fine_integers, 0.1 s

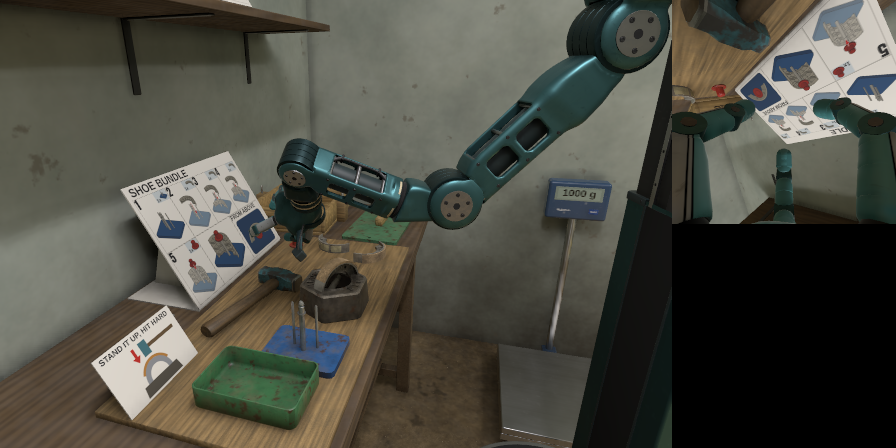R 648 -140 178, 57 -65 -51, 72 9 69, 68, tips 0 -42 152, 37 21 152, -37 21 152. Base. Camera 483 731 501, 3 -94 -35, -100 -3 -2
64826,-13985,17848,16351,13237,502,6783,0,-4196,15217,3676,2123,15207,-3658,2112,15249,0,0,0

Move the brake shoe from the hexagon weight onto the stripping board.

64137,-13683,17583,14992,14996,327,6791,0,-4139,15230,3710,2126,15212,-3680,2122,15231,-4,0,6
